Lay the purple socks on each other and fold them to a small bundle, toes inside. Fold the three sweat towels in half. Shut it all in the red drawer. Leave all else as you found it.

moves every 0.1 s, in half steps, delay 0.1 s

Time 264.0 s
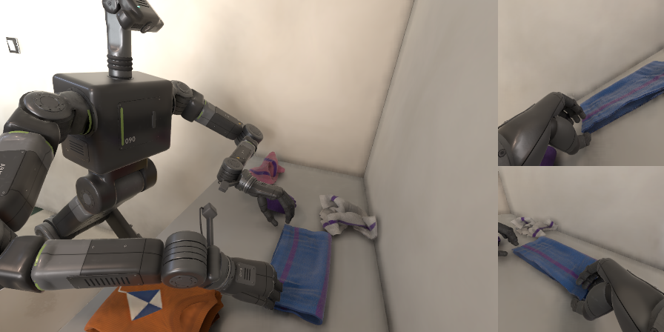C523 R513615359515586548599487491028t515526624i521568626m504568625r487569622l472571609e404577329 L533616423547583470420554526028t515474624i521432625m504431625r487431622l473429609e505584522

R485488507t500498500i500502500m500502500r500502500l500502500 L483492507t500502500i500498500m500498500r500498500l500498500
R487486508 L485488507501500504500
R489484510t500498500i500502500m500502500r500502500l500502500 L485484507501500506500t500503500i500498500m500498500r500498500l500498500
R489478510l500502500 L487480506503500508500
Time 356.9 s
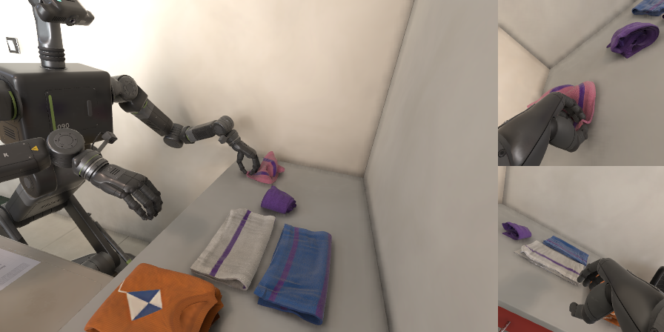C523 R445594391538592509589467469040t515519624i521574625m504574625r487575622l472576610e346564341 L507621516507600499401507512007t517457619i520437623m505433624r487432622l473430609e419602561

L498502500t499505503i500501501r500505500l500505500
L498502500t499508503i500499501m500501501r500504500l500504500
L498504500t499507503r500504500l500503500
Lt499506502l500503500
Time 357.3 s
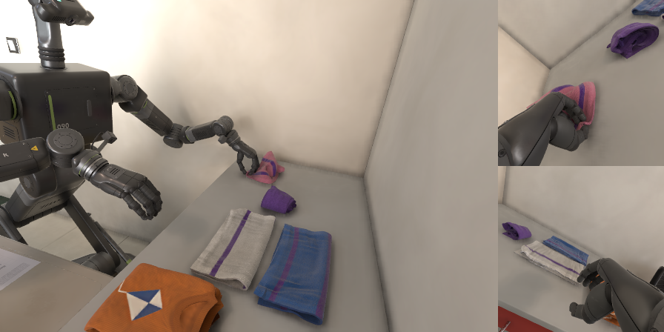C523 R445594391538592509589466469040t515519624i521574625m504574625r487575622l472576610e346564341 L507621516508600499401508512012t516464622i521438624m505435624r487437622l472435609e419602561

Li500498501
Lt500504501l500501500
Lt500506501i500496501m499499501r500497500l500497500
Lt500509501i500495501m499497501r500494500l500493500
Lt499509502i500494501r500493500l500492500
L498504500t499509502m500496501
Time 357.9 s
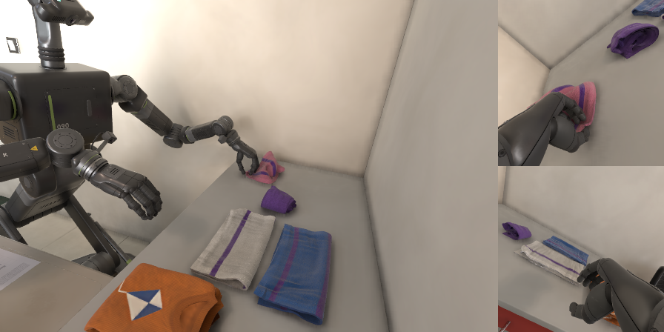C523 R445594391538592509589466469040t515519624i521574625m504574625r487575622l472576610e346564341 L507621516508600499401508512018t516468623i521435625m504434625r487435622l472433609e419602561

Lt499509502i501495501
Lt499507502i501499501m500499501r500501500l500501500
L496506501500500502500t499507501l500502500
L496506501t500502501i500501500m500501500r500504500l500505500
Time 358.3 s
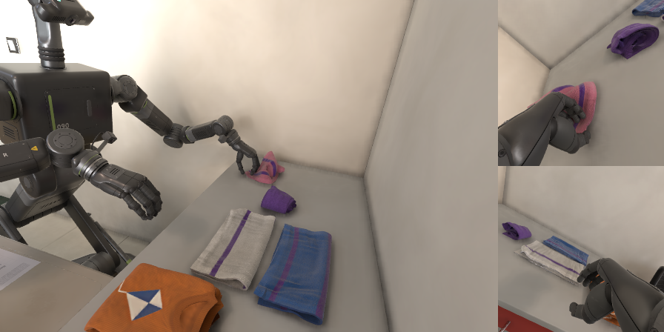C523 R445594391538592509589466469040t515519624i521574625m504574625r487575622l472576610e346564341 L507620516508600499401508512024t515471624i521432626m504432625r487432622l472430609e419602561

L496504501t500493498i499505498m500503499r500506500l500506500
Lt501484495i499510497m500505498
Lt502478493i499512497m500506498
hold
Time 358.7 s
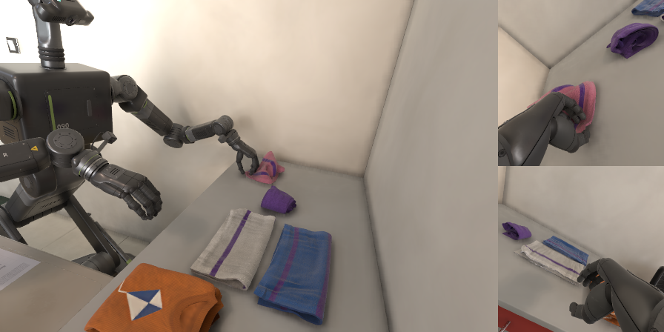C523 R445594391538592509589466469040t515519624i521574625m504574625r487575622l472576610e346564341 L507621516507600499401507512010t516461621i521438624m504435624r487438622l472436609e419602561

L498502500m500503500l500501500
Lt501491497i500507498m500504500r500502500l500502500
L498504500
Lt501492497r500502500l500503500
Lt500496499i500505499r500502500
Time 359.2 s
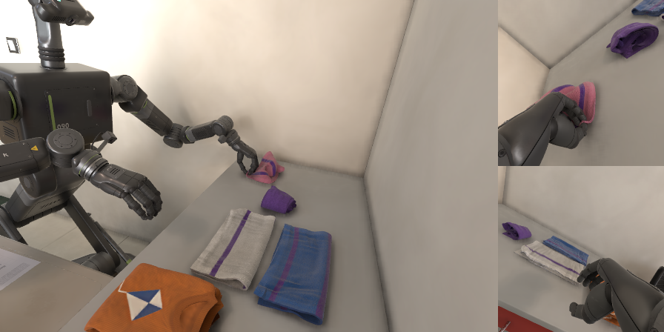C523 R445594391538592509589466469040t515519624i521574625m504574625r487575622l472576610e346564341 L507621516508600499401508512002t516456621i521440624m504438624r487440622l472439609e419602561

Lt501491497i500508498m501504499
Lt501490496i500509498l500501500
Lt501489495m500504499r500501500l500501500
Lt501488495i499510497m500505499r500501500
L496506499r500502500l500501500
Ll500501500
L496504501t501487495i500511497l500502500
Lm500505498
L496506501r500501500
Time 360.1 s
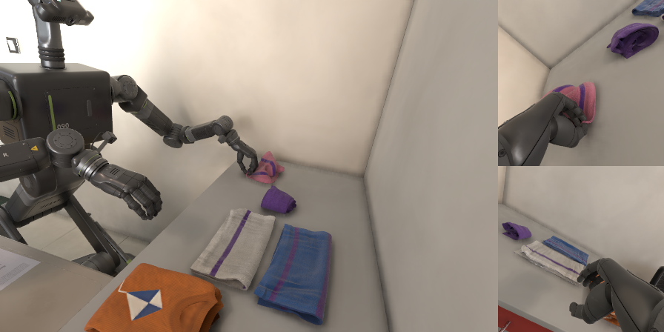C523 R445594391538592509589466469040t515519624i521574625m504574625r487575622l472576610e346564341 L507621516508600499401508512001t517456622i522440625m504440624r487444622l472442609e419602561

Lt501486494i499512496m500506498l500501500
Lr500501500
hold
Lr500501500
Ll500501500
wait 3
L498500500
L498494502
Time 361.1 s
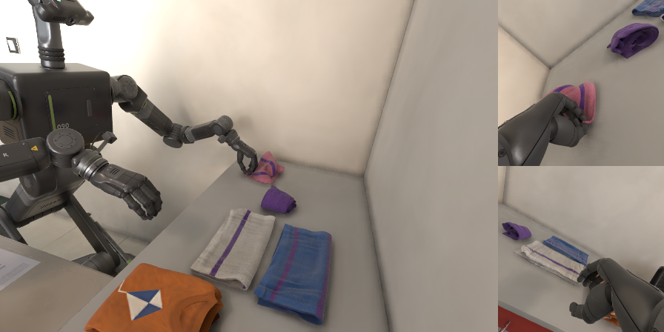C523 R445594391538592509589466469040t515519624i521574625m504574625r487575622l472576610e346564341 L507621516508600499401508512000t517456622i521440625m503442624r487445622l472444609e419602561

R500498500502500500500 L500490502500500500500
R498496500 L501486504500500498500
L503482504t501485494i499513496
L503480504500502498500m501504499
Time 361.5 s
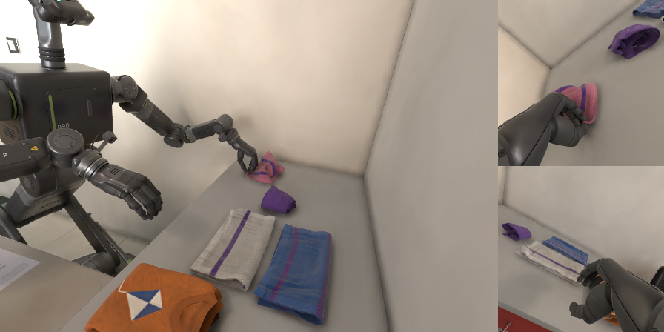C523 R445593391538592510589467469040t515519624i521574625m504574625r487575622l472576610e346564341 L507619517508600499401508512000t517456622i521440625m503443624r487445622l472444609e419601562

R498496498502500500500 L502480502500502498500r500501500
L500480502t501484493m501504499l500501500
R500496498502500502500 L500480502499500496500i499514495m500505498r500502500
L502480502
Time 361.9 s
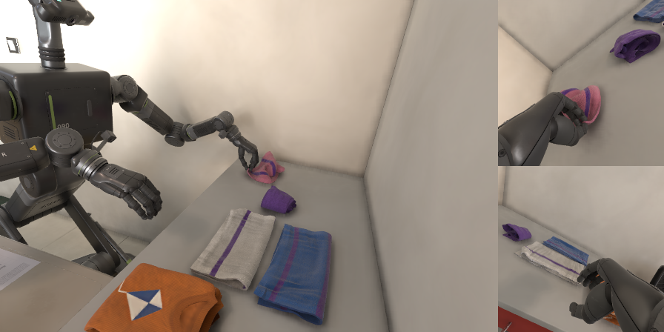C523 R445593391537592511589467469040t515519624i521574625m504574625r487575622l472576610e345564341 L508615517509600498401510513000t517456622i521440626m504445624r487446622l472445609e420600562

R498496500 L502480502t501484493l500501500
R498496500502500500500 L503476504500502498500
L503476504499502496500
R498496500 L502474502
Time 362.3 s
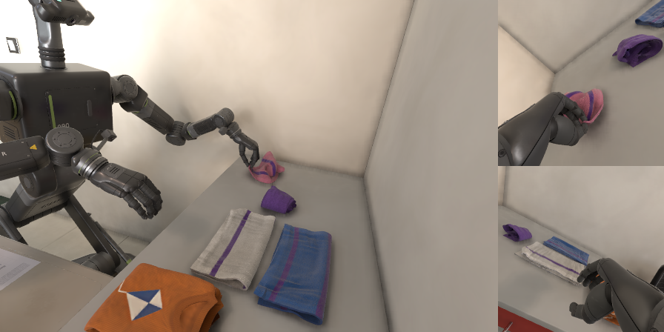C523 R445593391537592512589468468040t515519624i521574625m504574625r487575622l472576610e345564341 L509611518511599498402511513000t517455622i521440626m504447623r487447622l472445609e421599563

R498496500502500500500 L502474500
L502474502500502498500
R498496498502500500500 L502474502501502496500
R498494498502500502500 L500474502
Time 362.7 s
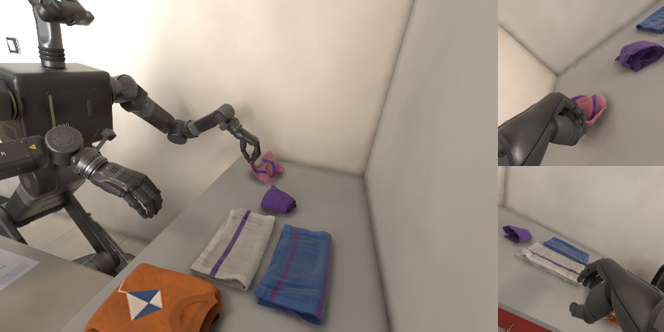C523 R445592391537592513589468468040t515519624i521574625m504574625r487575622l472576610e345564341 L510607518513599498402513514000t517455622i521440626m504447623r487447622l472446609e423597563

L500472502499500496500
R500494500502500500500 L502470502t501484493
R498494500502500500500 L504470499499502496500
R498494500 L502470500i499515495
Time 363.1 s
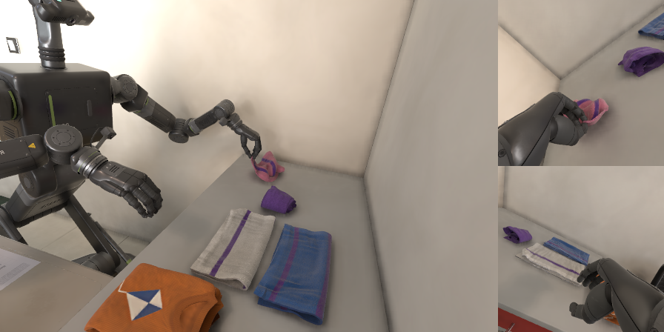C523 R445591391537592514589469468040t515519624i521574625m504574625r487575622l472576610e345563341 L511601518515599497402515515000t517455622i521440626m504447623r487447622l472446609e424595564

R498494500502500500500 L502470500499502496500
R498494500 L502466502r500501500l500501500
R498492500504502499500 L502466500499502496500
L502466500m500501500
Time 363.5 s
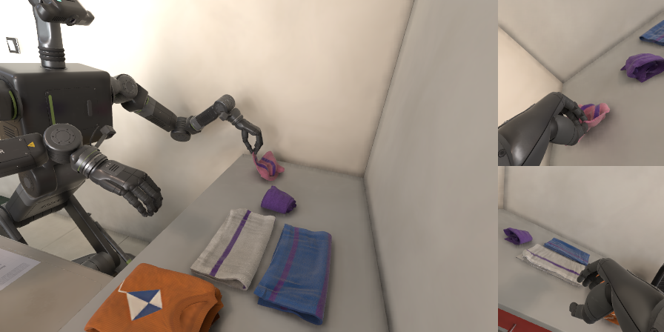C523 R445590391537592515589470467040t515519624i521574625m504574625r487575622l472576610e345563341 L512595518517598497403518516000t517455623i521440626m504447623r487448622l472446609e426593564

R498492500502500502500 L502464498499502496500
R498492500502500502500 L502464498499502496500
R500492498 L502464498499502494500t501483493
R500492498502500500500 L502464498499502494500
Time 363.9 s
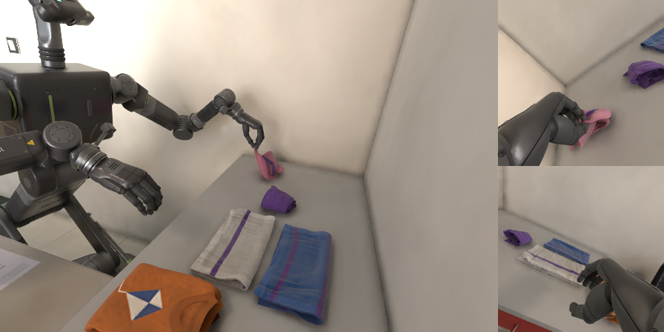C523 R445589391536592516589471466040t515519624i521574625m504574625r487575622l472576610e345562340 L512589518520598496404520517000t517455623i521440626m504448623r487448622l472446609e429591564

R498492500502500500500 L501462496499502494500t501483492i499516494
R498490500504500499500 L501460496499502494500m500501500
R498492500 L499460496499502492500r500501500l500501500
R498492500502500502500 L499458496499502492500
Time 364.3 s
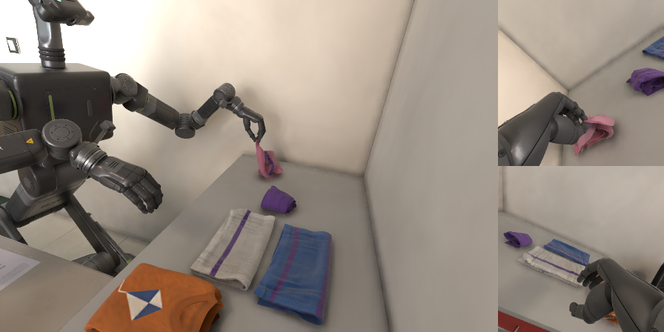C523 R446588391536591518589471465040t515519624i521574625m504574625r487575622l472576610e345562340 L513581517524597495405525518000t517455623i522440626m504448623r487449622l472447609e431589563

R498492500502500502500 L499456496499502492500
R498490500 L501454496499502494500
R498490500502500500500 L501456496499502494500
R498490500504500499500 L501454494497502492500
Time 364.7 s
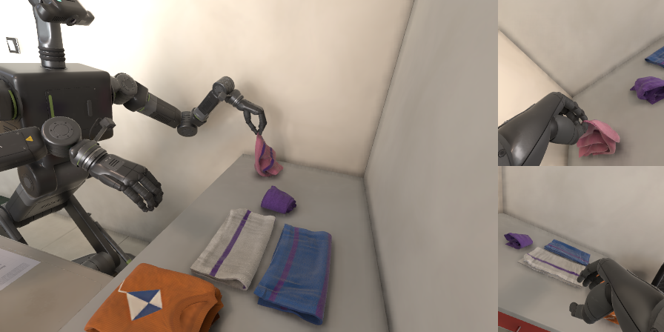C523 R446587391536591519590473465040t515519624i521574625m504574625r487575622l472576610e346561340 L514573516529596494406529519000t517455622i522440626m504448623r487449622l472447609e434586563

R498490500 L501454492497502492500
R498490500 L499452492499502492500
R498490500502500500500 L499454492499502492500
R498490500504500501500 L499454492499502492500
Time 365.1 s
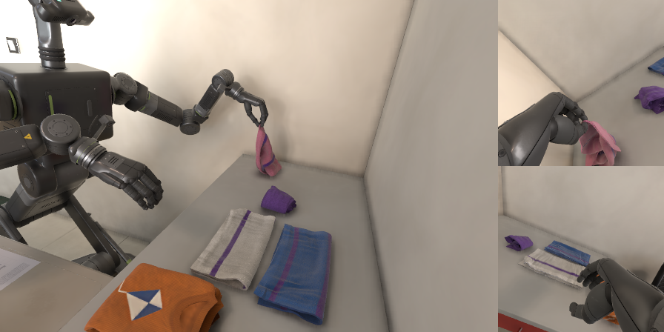C523 R446585392536591521590473464040t515519624i521574625m504574625r487575622l472576610e346561340 L515564515533594492408534520000t517454622i522440626m504448623r487449622l472447609e437583562

R498488500 L501454492499504492500
R498488500506502499500 L501454492499504492500
R498490500508504497500 L501452492499502492500
R498492500510504496500 L501452492497502492500
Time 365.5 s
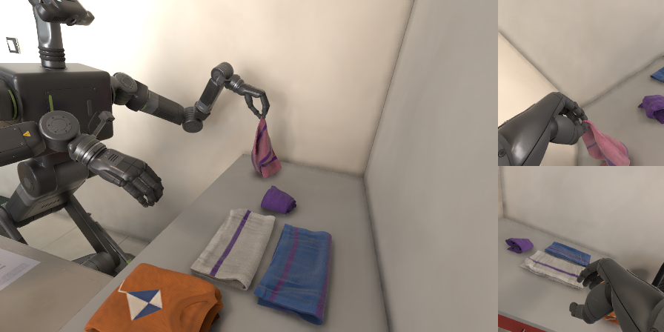C523 R446583392536590524589474462040t515519624i521574625m504574625r487575622l472576610e345560340 L516556513538592491410539521000t517454622i522440626m504448623r487449622l472447609e440579560

R498490500511506496500 L501454492497502492500
R496488501511506496500 L498458490499502494500
L499470492
L497484496500500498500
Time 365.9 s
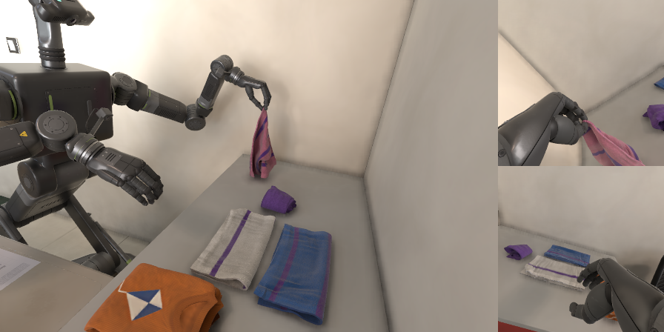C523 R446582392539587529587475458040t515519624i521574625m504574625r487575622l472576610e344561340 L516548512541590489412543522000t517454622i522440626m504448623r487449622l472447609e443576558

hold
hold
hold
hold
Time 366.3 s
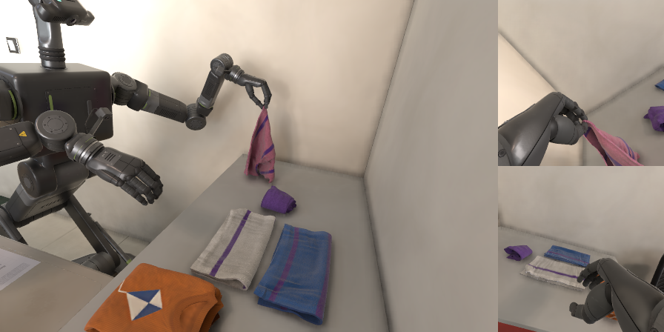C523 R446582392539587529587475458040t515519624i521574625m504574625r487575622l472576610e344561340 L516548511542590489412543522000t517454622i522440626m504448623r487449622l472447609e443576558

R498498498
hold
hold
hold
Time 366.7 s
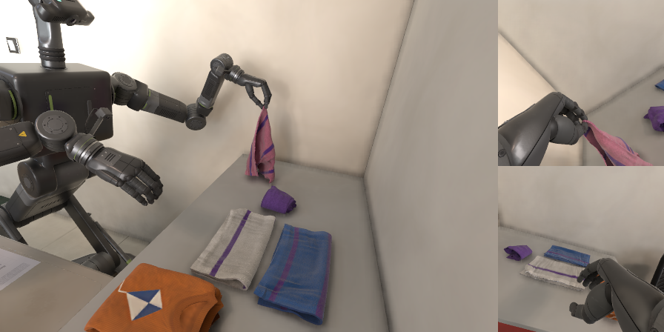C523 R446582392539587529587475458040t515519624i521574625m504574625r487575622l472576610e344561340 L516548511542590489412543522000t517454622i522440626m504448623r487449622l472447609e443576558

hold
hold
R496494499506502497500 L497482496499502496500
R496490501510504496500t500501500 L499466492499502494500
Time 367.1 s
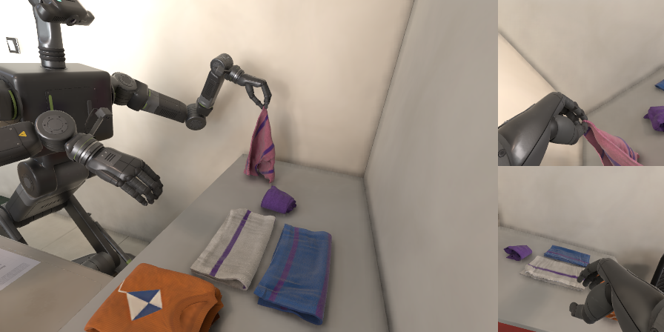C523 R446581392540587530587475457040t515519624i521574625m504574625r487575622l472576610e344561340 L516547511542590489413544522000t517454622i522440626m504448623r487449622l472447609e443576558

R496488501511506496500 L500456488499500492500
R498486502511506496500 L500454486499500494500
R498486502511506496500 L499454484499498494500
R497486505511504494500 L499452482499498494500
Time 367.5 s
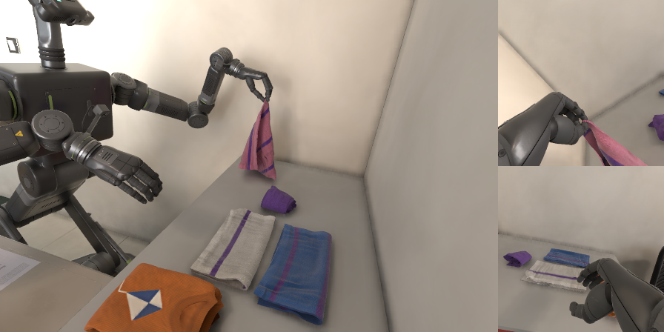C523 R446579393543583535584477452039t515520624i521574625m504574625r487575622l472576610e343562340 L517538509546588488415547521000t517454622i522440626m504448623r487449622l472447609e447571555

R497488505511504494500 L498452478499496492500
R497488505511506496500i500499500m500499500r500499500l500499500e496498499 L496452474499496492500
R497486505511506496500 L495454470499496494500
R497484505510506496500 L495452470499498494500
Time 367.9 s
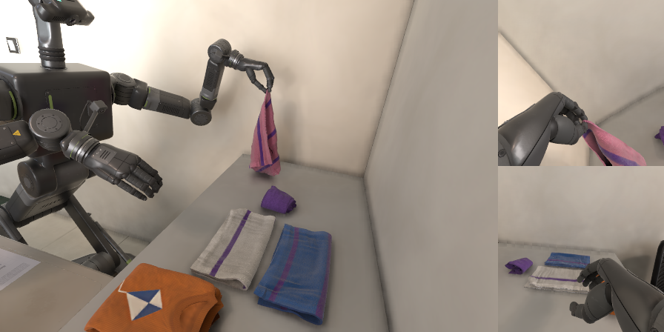C523 R446577394547579540582478447039t515520624i521573625m504574625r487574622l472576610e342562340 L517529504550586489416551519000t517454622i522440626m504448623r487449622l472447609e451566550

R496486503510506496500 L495454468499498494500
R499486504511506496500 L494454466497496494500
R499486504511504496500 L494456465497496494500
R497486507511504496500 L492458465499496494500
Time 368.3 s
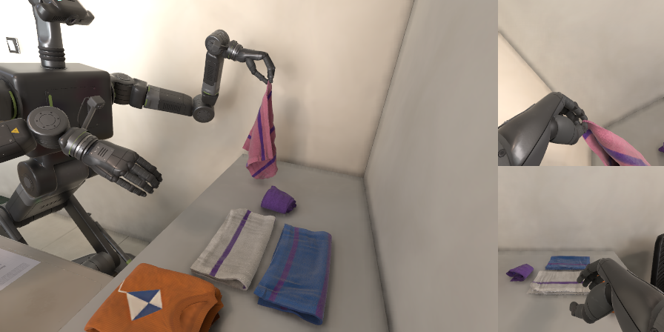C523 R446574395551575543579480442038t515520624i521573625m504573625r487574622l472576610e342563340 L517521497553584489418554516000t517454622i522440626m504448623r487449622l472447609e455561543

R497486507510504496500 L492462465499498494500
R497486507510506496500 L492464465499498494500
R497484507511506496500 L490468465499496494500
R497484507511504496500t500501500 L490470465499496494500
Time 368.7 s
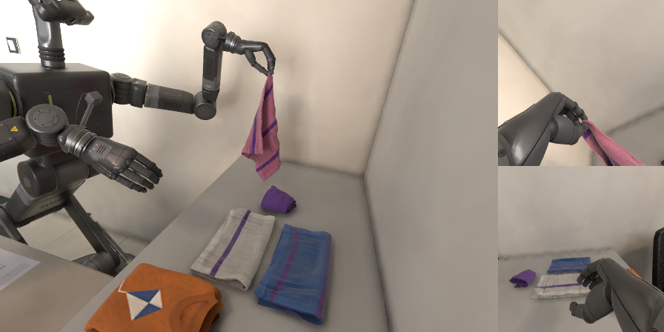C523 R446571396554570547576482438038t515520624i521573625m504573625r487574622l472576610e342564340 L516514490557582490419557514000t517454622i522440626m504448623r487449622l472447609e457556536

R497484507510504496500 L490474465499496494500
R499486506510504496500 L490478467499498494500
R499486506510506496500 L489482469499496494500
R497486507510506496500 L489484469
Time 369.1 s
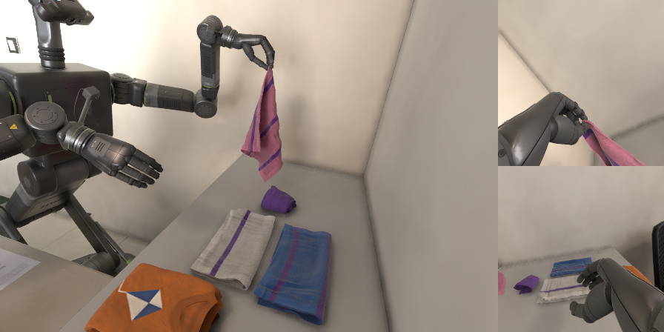C523 R446569397557565550574485434038t515521624i521573625m504573625r487574622l472576610e343564340 L514510483560580491421561512000t517454622i522440626m504448623r487449622l472447609e459553530

R497484507510504496500 L489484469500496498500
R497484507510504496500t500501500r500499500 L489484469500494498500
R497486507510504496500t501500500i500499500 L488486467500494498500
R497486507508504497500t501500500 L488486467500494498500
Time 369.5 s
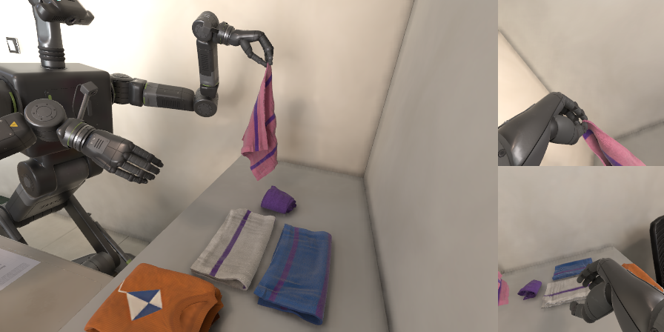C523 R446566399560561552572488431037t515521624i521573625m504573625r487573622l472576610e343565341 L512507477561579493422562509000t517454622i522440626m504448623r487449622l472447609e460550525

R499486506508504497500t500499500 L489488469500494500500
R499486508508504497500t499500500 L487488470500494500500
R497486509510504496500 L486490468500494500500
R497486509510504496500t500501500l500499500 L487490470500494498500
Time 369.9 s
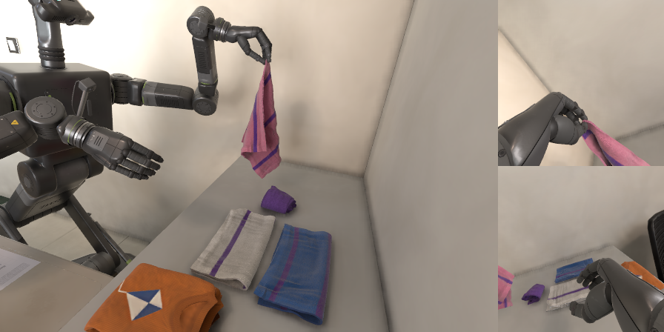C523 R447563400563556553569490429037t515521624i521572625m504573625r487573622l472576610e345566341 L510506471561579496421562506000t517454622i522440626m504448623r487449622l472447609e460547518

R497486507508504497500m500499500 L487490470500496498500
R497486507508504497500e509496503 L487490472500496498500
R499486506508504497500 L487492472500496500500
R499486506508504497500 L487490472500494500500
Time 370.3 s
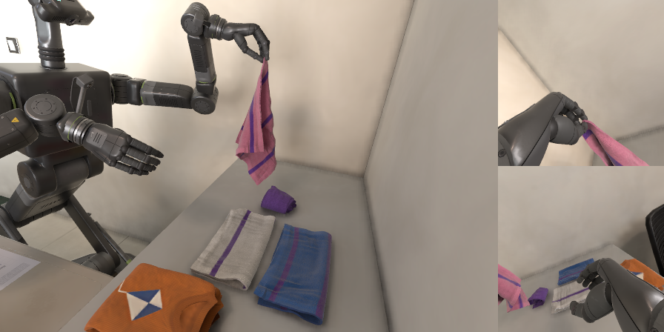C523 R447561401566552555567493426036t515522624i521572625m504572625r487573622l472575610e346566342 L508504465562578498422562503000t517454622i522440626m504448623r487449622l472447609e460545513

R497486509506504497500 L487492472500494498500
R497488509506504497500 L487492472
R497488509506502499500 L487494474500496498500
R499488506508502499500 L487494474500496500500
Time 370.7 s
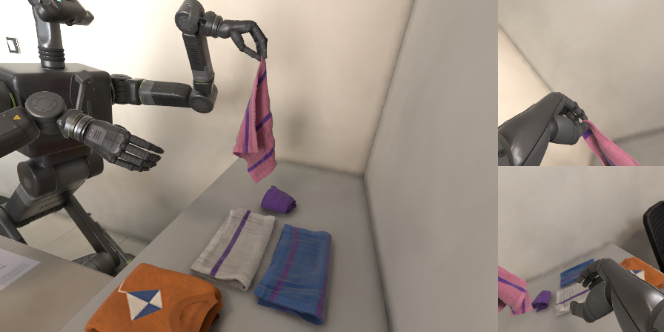C523 R447559402568548555565495424036t515522624i521572625m504572625r487573622l472575610e347567342 L506503459563578500422563500000t517454622i522440626m504448623r487449622l472447609e459543507

R499486506508502497500 L487494474500496500500
R499488506506504497500 L488494476500496500500
R497488507506504497500 L488496476500496498500
R497488507 L488496478500496498500e495488485
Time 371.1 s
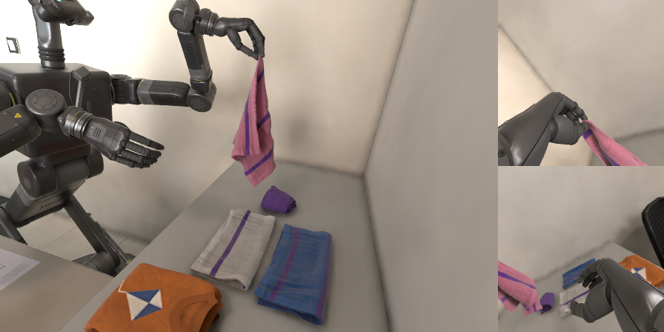C523 R447556403570545556563497423036t515522624i521572625m504572625r487573622l472575610e349568343 L504502453563578502422563498000t517454622i522440626m504448623r487449622l472447609e458541502

R499490506506502499500 L488496478
R499490506506502499500 L488496480500496500500
R499492506506502497500 L488498480
R499492506504502497500 L491498481
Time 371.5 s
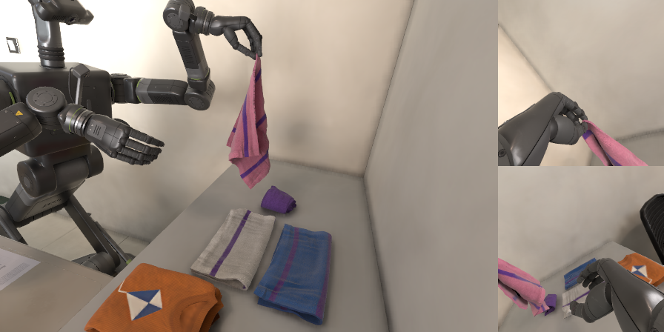C523 R447555404571542557562500422036t515522624i521572625m504572625r487573622l472575610e350568343 L502502449563577503423563496000t517454622i522440626m504448623r487449622l472447609e457539499

R499494504 L492498491500498498500
L496498499
hold
hold
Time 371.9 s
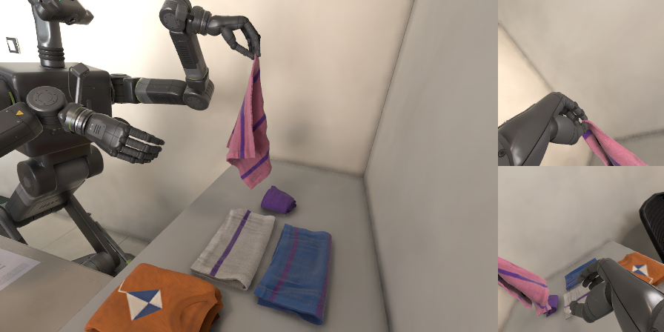C523 R447554404572541557562500421036t515522624i521572625m504572625r487573622l472575610e350568343 L502502447564577504423564496000t517454622i522440626m504448623r487449622l472447609e457538497

hold
hold
R499498504 L499498504
L499498506
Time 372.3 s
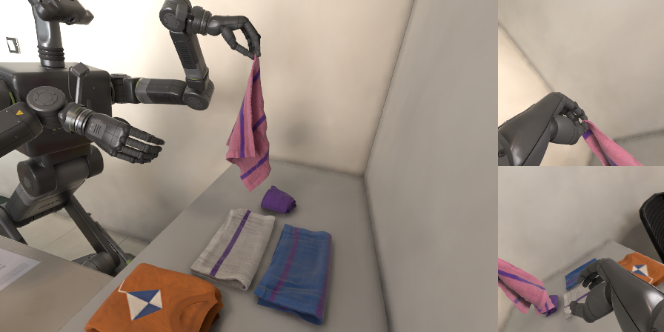C523 R447554404572541556562500421036t515522624i521572625m504572625r487573622l472575610e350568343 L502502447564577504423564496000t517454622i522440626m504448623r487449622l472447609e457538497

hold
hold
hold
hold
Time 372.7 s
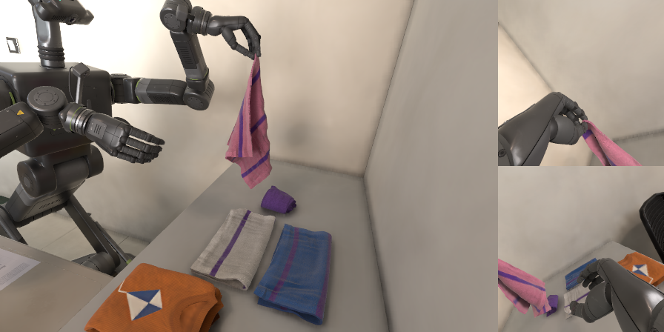C523 R447554405572541556562500421036t515522624i521572625m504572625r487573622l472575610e350568343 L502502448564577504423564496000t517454622i522440626m504448623r487449622l472447609e457539498

hold
hold
hold
hold
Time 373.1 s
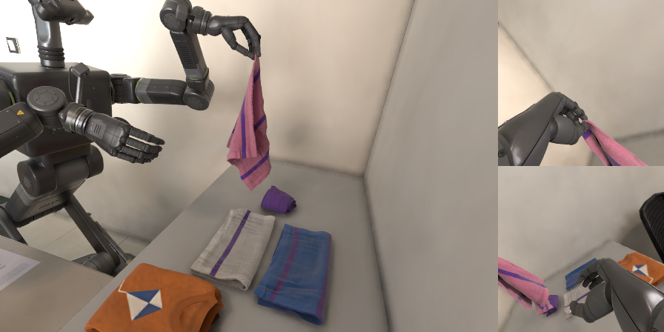C523 R447554405572541556562500421036t515522624i521572625m504572625r487573622l472575610e350568343 L502502448564577504423564496000t517454622i522440626m504448623r487449622l472447609e457539498

hold
hold
hold
hold
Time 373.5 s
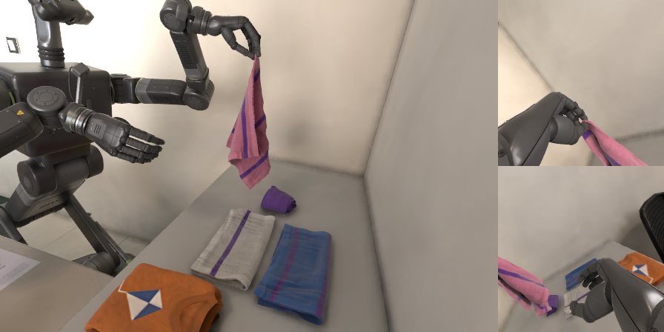C523 R447554405572541556562500421036t515522624i521572625m504572625r487573622l472575610e350568343 L502502448564577504423564496000t517454622i522440626m504448623r487449622l472447609e457539498

hold
hold
hold
hold
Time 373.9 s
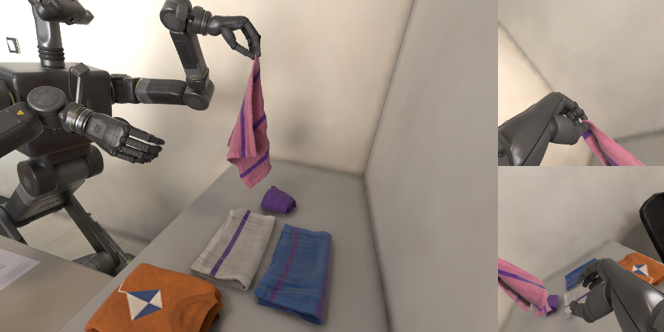C523 R447554405572541556562500421036t515522624i521572625m504572625r487573622l472575610e350568343 L502502448564577504423564496000t517454622i522440626m504448623r487449622l472447609e457539498

hold
hold
hold
hold
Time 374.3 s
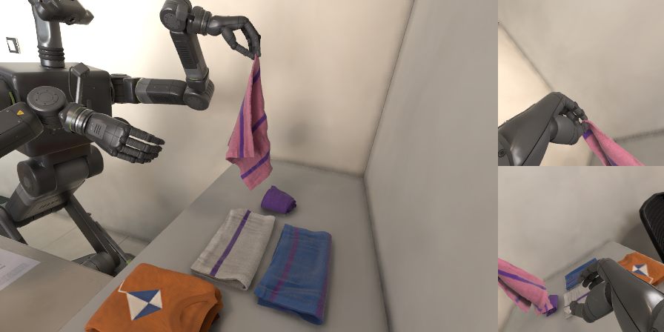C523 R447554405572541556562500421036t515522624i521572625m504572625r487573622l472575610e350568343 L502502448564577504423564496000t517454622i522440626m504448623r487449622l472447609e457539498

hold
hold
hold
hold
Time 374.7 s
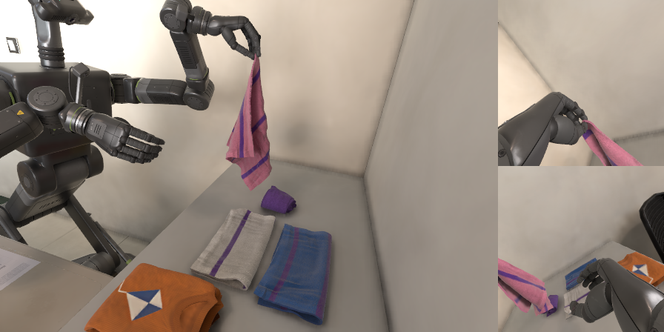C523 R447554405572541556562500421036t515522624i521572625m504572625r487573622l472575610e350568343 L502502448564577504423564496000t517454622i522440626m504448623r487449622l472447609e457539498

hold
hold
hold
hold
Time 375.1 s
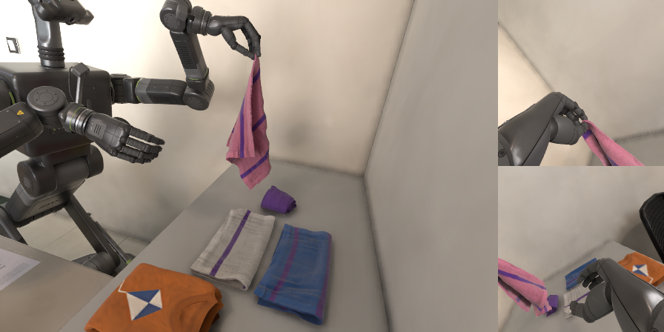C523 R447554405572541556562500421036t515522624i521572625m504572625r487573622l472575610e350568343 L502502448564577504423564496000t517454622i522440626m504448623r487449622l472447609e457539498

hold
hold
hold
hold
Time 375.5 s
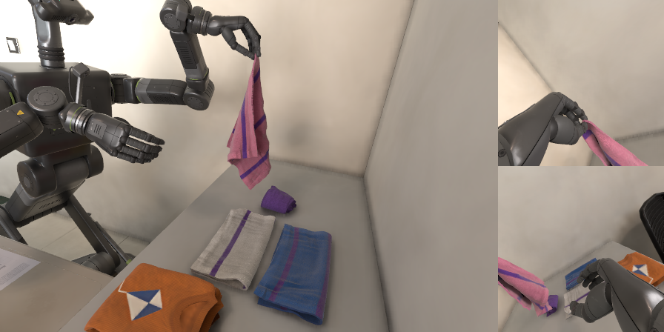C523 R447554405572541556562500421036t515522624i521572625m504572625r487573622l472575610e350568343 L502502448564577504423564496000t517454622i522440626m504448623r487449622l472447609e457539498

hold
hold
hold
hold
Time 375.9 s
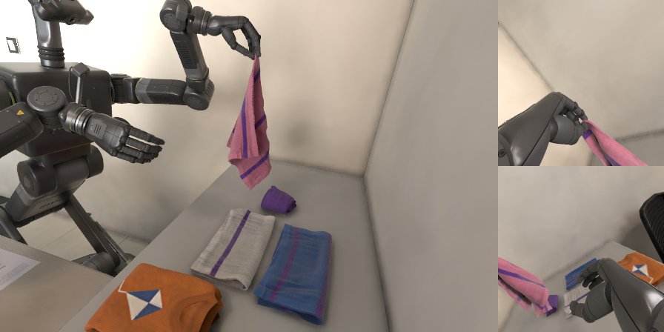C523 R447554405572541556562500421036t515522624i521572625m504572625r487573622l472575610e350568343 L502502448564577504423564496000t517454622i522440626m504448623r487449622l472447609e457539498

hold
hold
hold
hold
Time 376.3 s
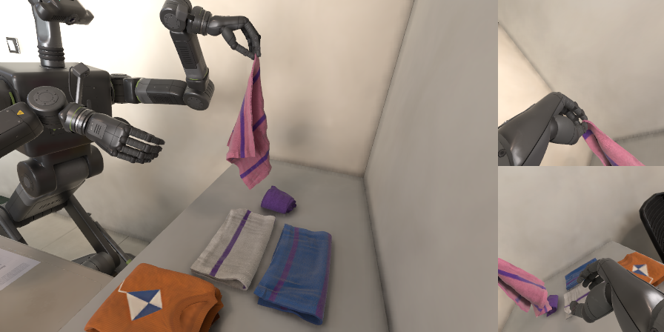C523 R447554405572541556562500421036t515522624i521572625m504572625r487573622l472575610e350568343 L502502448564577504423564496000t517454622i522440626m504448623r487449622l472447609e457539498

hold
hold
hold
hold
